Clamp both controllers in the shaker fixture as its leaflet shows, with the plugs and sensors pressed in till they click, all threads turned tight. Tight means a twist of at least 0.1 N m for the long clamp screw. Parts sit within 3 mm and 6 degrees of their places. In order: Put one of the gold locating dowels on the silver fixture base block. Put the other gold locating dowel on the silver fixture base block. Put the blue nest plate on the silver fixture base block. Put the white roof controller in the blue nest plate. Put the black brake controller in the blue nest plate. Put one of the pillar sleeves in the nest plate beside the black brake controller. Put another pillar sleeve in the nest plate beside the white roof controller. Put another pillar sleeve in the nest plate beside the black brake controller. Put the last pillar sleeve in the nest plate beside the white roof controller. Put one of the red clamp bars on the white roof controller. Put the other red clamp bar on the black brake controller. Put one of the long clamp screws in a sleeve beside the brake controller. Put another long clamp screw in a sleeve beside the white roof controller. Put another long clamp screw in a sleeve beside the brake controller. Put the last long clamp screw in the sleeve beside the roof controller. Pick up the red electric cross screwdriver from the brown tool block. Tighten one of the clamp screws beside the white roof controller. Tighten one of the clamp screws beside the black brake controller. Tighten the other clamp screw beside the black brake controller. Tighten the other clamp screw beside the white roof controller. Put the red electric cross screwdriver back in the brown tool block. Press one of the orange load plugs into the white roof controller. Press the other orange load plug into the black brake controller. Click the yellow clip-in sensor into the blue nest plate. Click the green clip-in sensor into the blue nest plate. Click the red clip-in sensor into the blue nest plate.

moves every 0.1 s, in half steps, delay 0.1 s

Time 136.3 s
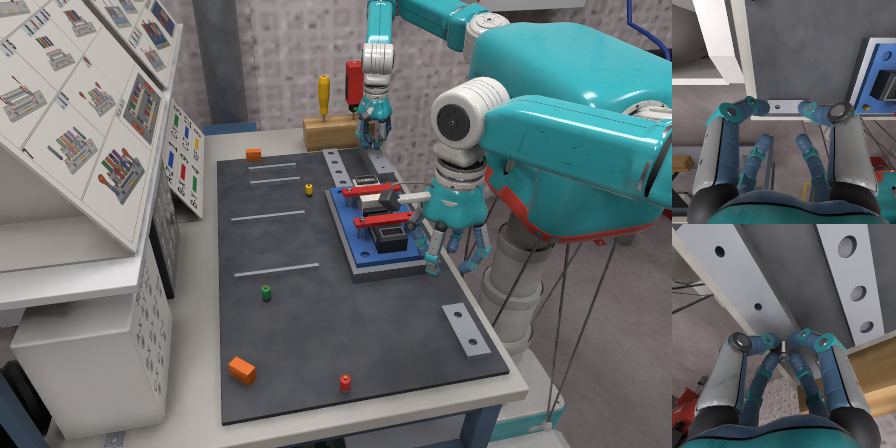C537 R519641527499600499456500590017t500485623i515500623m500516623r484500624e533565595 L533609376500600500417500555045t500529623i529500623m500471623r471500623e589552330

Rt500504501i495500500m500495500r506500500
Rt500504500i495500500m500495500r506500500
Rt500506500i494500500m500495500r506500500
Rt500506500i494500500m500495500r506500500
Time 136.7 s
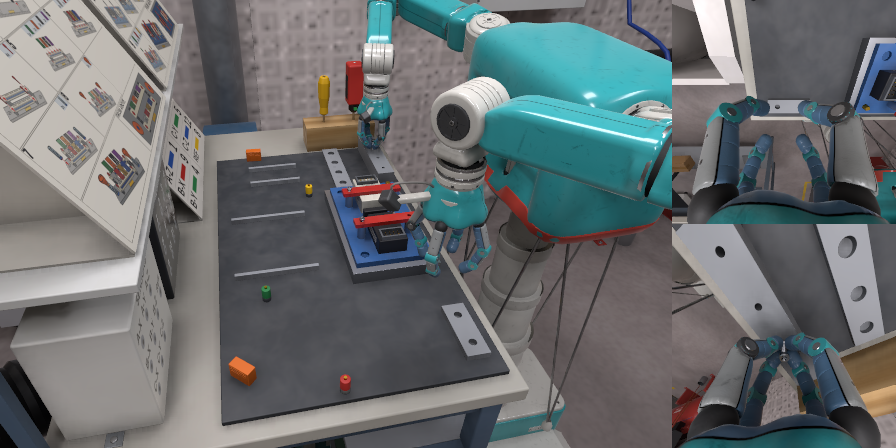C537 R519641527499600499456500590007t500490623i510500624m500510623r491500624e533565595 L533609376500600500417500555045t500529623i529500623m500471623r471500623e589552330

Rt500505500i494500500m500494500r506500500
R501484502t500502499i497500499m500497499r503500498
R501460502t500505496i491500494m500492495r510500494
R502436496t500510494i485500490m500486491r516500490
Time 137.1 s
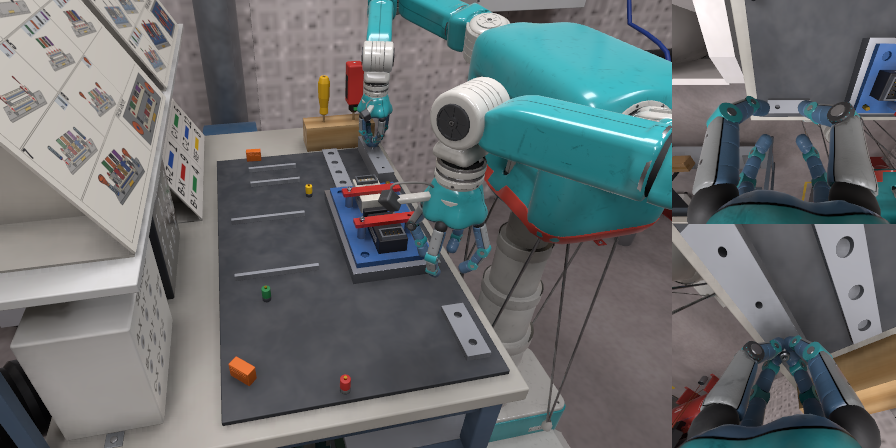C537 R519638527499600499456500590002t500493624i508500625m500508624r493500625e534564595 L533609376500600500417500555045t500529623i529500623m500471623r471500623e589552330

R501414492t500512492i481500487m500483488r519500487
R502418476500488500500t500511493i482500489m500483489
R506442451500466500500i483500489r518500488
R510468429502446499500e441486439
